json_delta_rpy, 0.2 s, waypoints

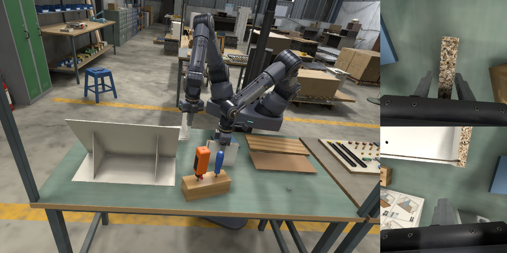R 474 -215 161, 0 0 -100, -71 71 0, 0. L 503 -29 74, 0 1 -100, 95 32 0, 44. Base. Camera 1377 88 682, -83 -27 -49, -37 92 11

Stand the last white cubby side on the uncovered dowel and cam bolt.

{"right": {"position": {"x": -0.2, "y": 0.1, "z": 0.1}}, "left": {"position": {"x": 0.5, "y": 0.3, "z": -16.7}, "rotation": {"roll": -0.1, "pitch": -0.2, "yaw": 0.1}}}
